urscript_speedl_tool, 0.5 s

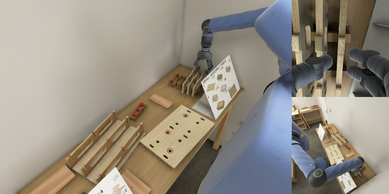R 394 926 1310, 1 100 -1, 85 -2 -53, 24, tips 0 -24 176, 15 22 178, -15 22 178. Base. Camera 1083, -3 67 74, 100 5 0

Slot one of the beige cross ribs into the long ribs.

speedl(in_tool([-0.001, 0.003, 0.081, 0.00, 0.00, 0.00]), a=5)
rq_move(215)
set_thumb([0.000, 0.000, 0.000])
set_index([0.000, 0.000, 0.000])
set_middle([0.000, 0.000, 0.000])
set_base([0.000, 0.000, 0.000])
